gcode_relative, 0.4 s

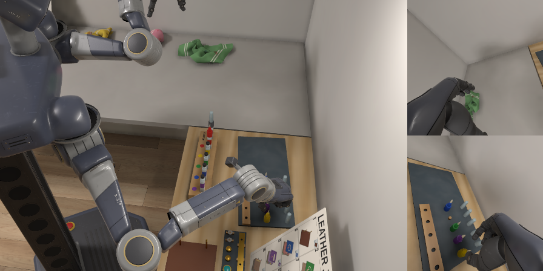R 534 -393 83, -1 1 -100, 98 22 -1, 14, tips 15 26 124, 15 67 126, 6 44 74, -10 40 67, -21 39 59. L 478 262 382, 0 0 -100, -100 0 0, 96, tips 15 12 123, 21 -106 124, 4 -106 125, -13 -107 122, -28 -104 102. Base. Camera 97 -908 1041, 28 63 -72, 91 -40 0

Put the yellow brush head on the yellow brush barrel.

T1 G91 G1 X1.1 Y-6.8 Z-1.7 A0.0 B0.0 C0.0 S14.6
